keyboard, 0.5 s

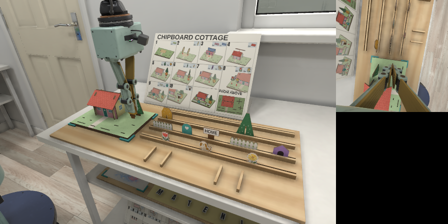R -137 286 592, 1 100 0, -46 1 -89, 2. Base. Camera 382, -3 47 88, 100 6 0

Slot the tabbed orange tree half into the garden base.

> a1 f14 x2
